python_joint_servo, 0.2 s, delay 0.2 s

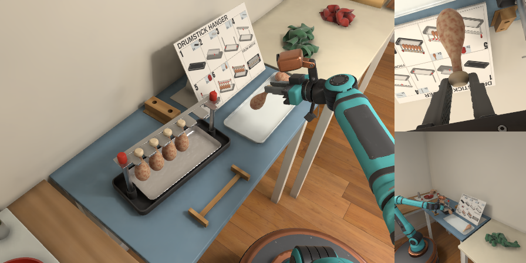R joints 46 -31 128 66 51 -81, 465 -187 198, 92 7 -39, -8 100 0, 24. Camera 55 539 838, 49 -47 -73, -69 -72 0
arm.servo_j([0.797, -0.537, 2.240, 1.157, 0.882, -1.409])
arm.gripper.move(0.024)

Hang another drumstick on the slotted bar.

arm.servo_j([0.470, -0.630, 2.218, 0.682, 0.744, -0.839])
arm.gripper.move(0.022)
